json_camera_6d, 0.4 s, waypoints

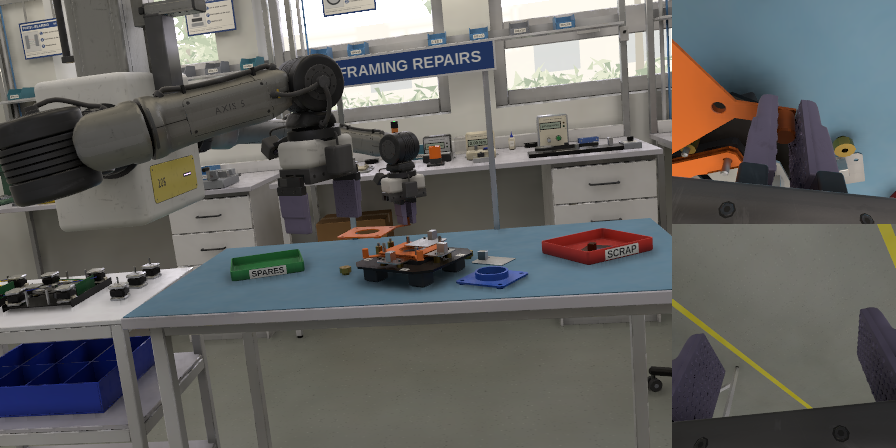R -16 -11 949, 12 98 18, 62 -21 75, 94. L 171 -13 1731, 12 98 17, 94 -17 31, 13. Base. Camera 412, -12 -98 -18
{"right": {"position": [-0.016, -0.011, 0.949], "rotation": [-0.772, -0.024, 0.635, 0.624, -0.213, 0.752], "gripper": 0.094}, "left": {"position": [0.171, -0.013, 1.731], "rotation": [-0.330, -0.124, 0.936, 0.937, -0.166, 0.308], "gripper": 0.013}, "base": [0.000, 0.000, 0.000]}

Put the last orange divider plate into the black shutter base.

{"right": {"position": [-0.016, -0.010, 0.948], "rotation": [-0.772, -0.024, 0.635, 0.624, -0.213, 0.752], "gripper": 0.094}, "left": {"position": [0.162, -0.034, 1.696], "rotation": [-0.865, 0.015, 0.501, 0.487, -0.211, 0.847], "gripper": 0.000}, "base": [0.000, 0.000, 0.000]}
